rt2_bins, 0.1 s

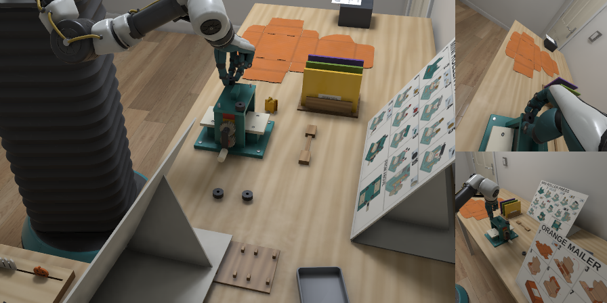R 519 -297 135, -1 -2 -100, 56 83 -2, 15, tips 16 31 124, 23 61 125, 6 62 124, -10 41 57, -22 41 51. Base. Camera 521 -1348 720, -1 79 -61, 100 0 -1

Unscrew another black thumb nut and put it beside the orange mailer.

0 128 128 128 129 129 165 254 128 126 129 128 129 128 128 129 128 128 128 128 128 128 128 128 128 128
